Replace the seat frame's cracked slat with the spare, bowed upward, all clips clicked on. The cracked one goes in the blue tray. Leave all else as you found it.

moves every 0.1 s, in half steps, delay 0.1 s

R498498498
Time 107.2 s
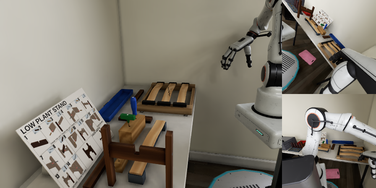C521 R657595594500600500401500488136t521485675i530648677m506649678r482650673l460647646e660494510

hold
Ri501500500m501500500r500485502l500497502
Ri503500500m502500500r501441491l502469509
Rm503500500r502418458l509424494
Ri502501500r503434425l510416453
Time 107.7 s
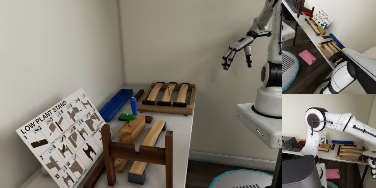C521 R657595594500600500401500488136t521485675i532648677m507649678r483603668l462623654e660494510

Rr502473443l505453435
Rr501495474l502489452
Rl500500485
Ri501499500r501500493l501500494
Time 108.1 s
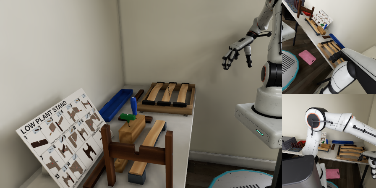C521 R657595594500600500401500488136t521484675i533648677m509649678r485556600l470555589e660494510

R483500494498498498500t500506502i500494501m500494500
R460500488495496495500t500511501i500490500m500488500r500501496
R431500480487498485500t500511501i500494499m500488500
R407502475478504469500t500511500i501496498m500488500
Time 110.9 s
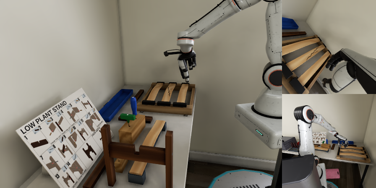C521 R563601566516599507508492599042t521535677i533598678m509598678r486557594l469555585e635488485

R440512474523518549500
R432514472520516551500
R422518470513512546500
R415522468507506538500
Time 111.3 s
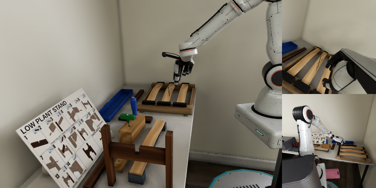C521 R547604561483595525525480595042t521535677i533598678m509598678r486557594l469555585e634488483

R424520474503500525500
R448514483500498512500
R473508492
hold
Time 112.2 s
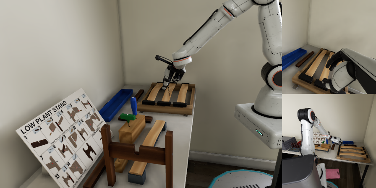C521 R531608556469591527528482594042t521535677i533598678m509598678r486557594l469555585e624491484

hold
hold
hold
R496516507499500496500t500503500i500498500m500497500
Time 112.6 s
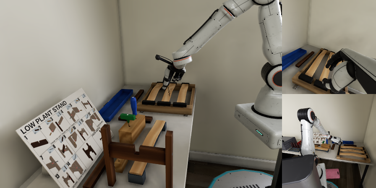C521 R531608556469591526529482594042t521535677i533598678m509598678r486557594l469555585e624491484

R491536513496500487500t500506499i500499500m500498499r500500499l501501499
R487550514492502478500t501519496i499493499m500492498r500501497l501501497
R488552510489504471500t500502500i500501500m500499500r500501500l501500500
R490552508488504467500t501509498i500495499m500495499r500500499l500500499
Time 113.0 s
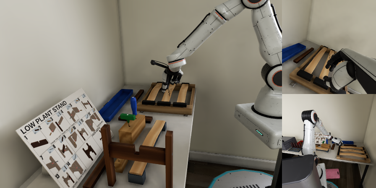C521 R530616558480595523527483595024t522547675i533593677m509593676r486557592l470556583e616494487

R491554506488502467500t499490502i501502501m500503501r500500502l500500502
R493558505491502474500l500500501
R496556501493502482500r500500501
R500548500
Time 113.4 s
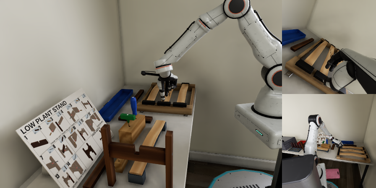C521 R529629559502599515526485595035t521539676i534595678m509595677r486557594l470556585e602502492

R502538500498500498500
R502528498
R500516498
R502506498
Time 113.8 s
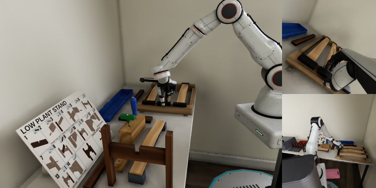C521 R529637559505599514526486595036t521538677i534595678m509595677r486557594l470556585e595507494

hold
R502500500
hold
Rt500504500i500497500m500498500
Rt500506500i500495500m500496500
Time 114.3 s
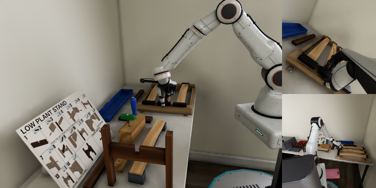C521 R529638559505599514526485595036t521538677i534595678m509595677r486557594l470556585e595508494

Rt500506500i500495500m500496500
Rt500505500i500494500m500496501
Rt500499500i500493500m500496501
Ri500493499m500495500
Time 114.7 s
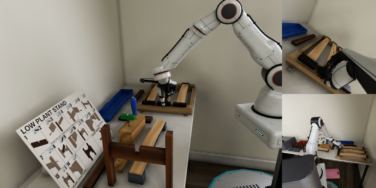C521 R529637559505599514526485595026t521543677i534592679m509590678r486557594l470556585e595507494

Ri499491499m500499499
Rt500502500i499496499m500498499
Rt502518496i498490497m500491497r500500498l500500498
Rt504534488i497482493m499484493r500500496l501500496
Rt505544482i496476491m499479490r500500496l501501496
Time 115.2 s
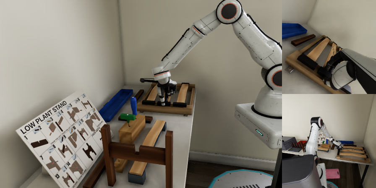C521 R529637559504599514526485595023t521543677i534588679m509588678r486557593l470556584e595507494

R502494498t505542482r500500496l501501496
R502482498t505542482i496476491m498478490r500500496l501501497
R500460498r500501496l501501497
R497442504500498500500r500501496l500501497
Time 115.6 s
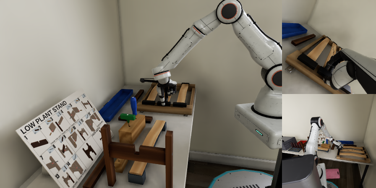C521 R529637559505599514526485595021t521545676i534587678m509587678r486557587l470557579e596507494

R482446529502488498500
R466458558507478497500r499501496l500501497
R454472576509470496500
R449490580509468496500r499501497l500501497
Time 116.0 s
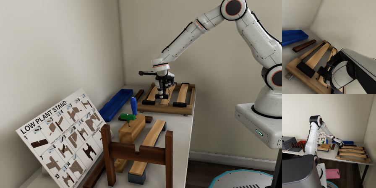C521 R525626566505599516518483597021t521545677i534587678m508587678r486558583l470558575e599504494

R449504580509466498500
R454514574511468498500r500502498
R466524556508478500500
R476534536506488501500
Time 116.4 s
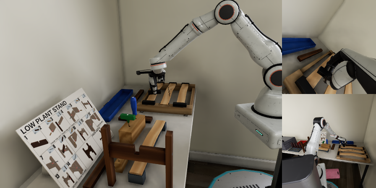C521 R515626583504597523493477597021t521545677i534587678m508587678r486559580l469559572e596509501

R491534516504494503500
R499528504
R502520498
R500510498
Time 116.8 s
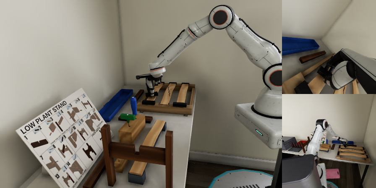C521 R512633588503597525488476596021t521545677i534587678m508587678r486560579l469559572e592514505

R502504498
hold
hold
R502502500t503533488i497482494m500484493
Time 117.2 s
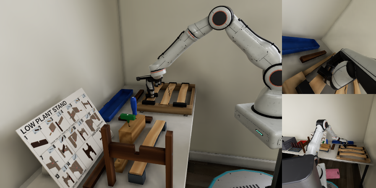C521 R511634589502597525488475596021t521545677i534587678m509587678r486560579l469559572e592514505

Rt501511497i499494498m500494498
Rt500499500i500501500m499500500
Rt500499500i500501500m499501500
Rt500499500i500502500m500502500
Rt500499500i500502500m500502500
R504494499t500495500i500506500m500505500r500499502l500499502
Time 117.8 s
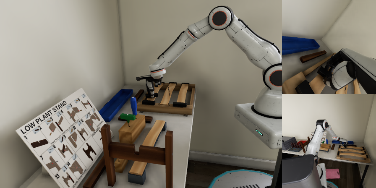C521 R511634589502597525488475596025t521543677i534589679m508589678r486560579l469559572e592514505

R504482499t501489500i500510500m501511500r500496504
R515466507500494500500t501485500i500513500m501514500r500498508l501497507
R525460515498486500500t500488500i500512500m501512500r500499506l501498505
R540470522493470496500r500500504
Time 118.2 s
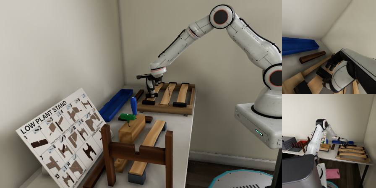C521 R512631589502597526486475596047t522532677i534600679m509600678r486557584l469557576e594512505

R545484528491454494500t500498500r500500503l500500502
R549492530489446496500r500500503l500500502
R546496526489448496500r500500503l501500502
R541496520491458496500r500500503l501500502
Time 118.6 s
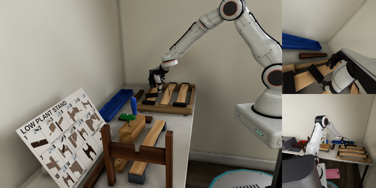C521 R521627595499598520457482589060t521526677i534607679m509607678r486557590l469556580e606504507

R530496514492468498500r500500503l500500502
R520496512494476499500l500500503
R514496509496482499500
R509498506498488500500
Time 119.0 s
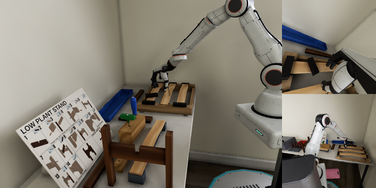C521 R528627598498599514435488575060t521526677i534607679m509607678r486557593l469556583e614502511

R507498506498492500500
R507498504498494500500
R505496503498496500500
R505496503496496499500l501499500
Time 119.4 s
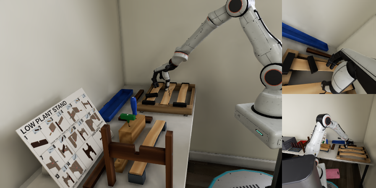C521 R529627600497599513430488570060t521526677i534607679m509607678r486557593l469556584e615502512

R507498504496494499500
R508500502496492499500
R507498504496492499500
R507498504496490499500
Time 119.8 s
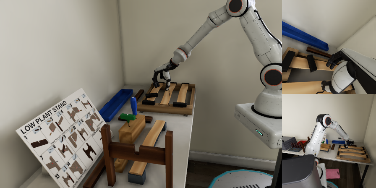C521 R530627600498599512428490568060t521526677i534607679m509607678r486557594l470555584e616502513

R511498506496486499500
R513498507496482499500
R516498509496478499500
R523498517494468499500
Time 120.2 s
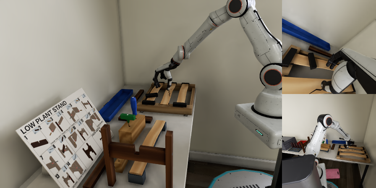C521 R532627601498600509422493562060t521526677i534607679m509607678r486557594l470555584e617503515

R532500523493458496500
R543508529491456496500
R549518530491460496500
R536532522494474499500
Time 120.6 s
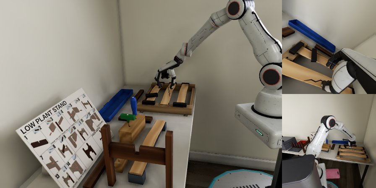C521 R539628606499600504408497538060t521526677i534607679m509607678r486557594l470555584e619506523

R517542507496490499500
R504536499
R500522498
R500506500
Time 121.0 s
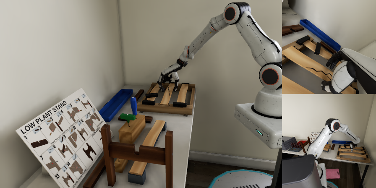C521 R544636608500600500404500527060t521526677i534607679m509607678r486557594l470555584e619512530

hold
hold
R502500498
R502500498502500500500t500502500i500496500m500497500
R505500497504500501500t500505500i500493500m500494500
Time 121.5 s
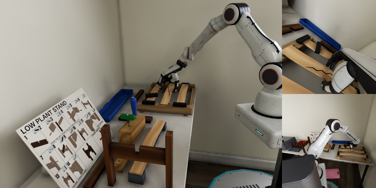C521 R544637609500600500404500527060t521526677i534607679m509607678r486557594l470555584e619512531

R507502495505498503500t500505500i500493500
Rt500504500i500493500m500494500
Rt500504500i500498499m500499499
Rt500504500m500499499
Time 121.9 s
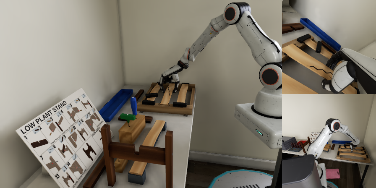C521 R544638608498600503404497526050t521531677i534601679m509602679r486557594l470555584e620511530

Rt500499500
Rt500505499i499493499m500495499r500500499
Rt501513497i499489498m500491498r500500496l500501497
R500498492t501520496i499487498m499489497l501500496
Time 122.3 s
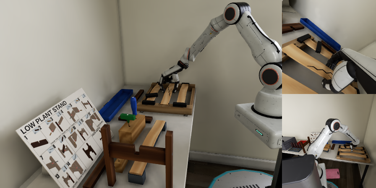C521 R544638608498600503404497526047t521533676i534600678m509601678r486557593l470555584e620511530

R497498483r500500496l501501496
R497498475r500500496l501501496
R496498471r500500496
R496492471t502518496m500490497r499501496l500501497
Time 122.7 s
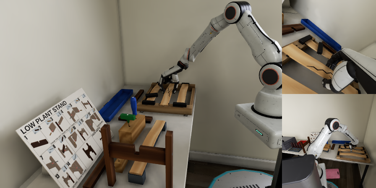C521 R543638605498600503404497527045t521534676i534600678m508600678r486557587l470557578e619510529

R495480473r499501496l500501497
R494452480
R490426488501500504500r500501497l500501497
R470420488505500517500
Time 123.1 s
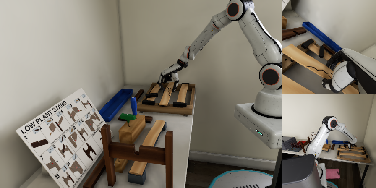C521 R542631601498600504404497527045t522534677i534599678m509599678r486558583l470558575e620507524

R450434484506498530500r500502498l500501498
R444458483507498536500
R446472487509498538500r499502498
R442482486510498543500
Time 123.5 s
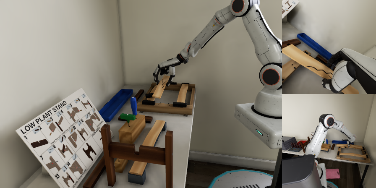C521 R530619598476597509406475525045t522533677i534599678m509599678r486559580l469559573e623502519

R431488486509498547500
R417490485509498545500
R401494486509500535500
R385498483505500524500
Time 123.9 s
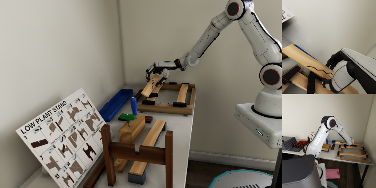C521 R513615596448584515418446520045t522533677i534599678m509599678r485560580l469559572e619506522

R379504482504500513500
R379508484502500502500
R379510484500500492500
R385512483499500484500
